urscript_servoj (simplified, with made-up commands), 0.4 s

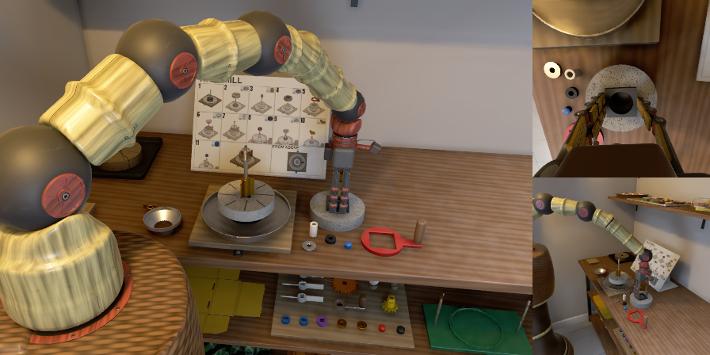R joints 44 66 21 43 0 50 -122, 588 -545 53, 0 0 -100, 98 -22 0, 62. Torso joints 397. Base. Camera -502 -225 840, 84 -9 -54, -11 -99 1
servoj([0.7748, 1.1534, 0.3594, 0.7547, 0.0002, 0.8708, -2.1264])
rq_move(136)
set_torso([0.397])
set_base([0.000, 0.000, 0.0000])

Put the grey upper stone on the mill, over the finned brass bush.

servoj([0.7743, 1.0981, 0.3668, 0.7899, -0.0004, 0.8838, -2.1251])
rq_move(155)
set_base([0.000, 0.000, 0.0002])
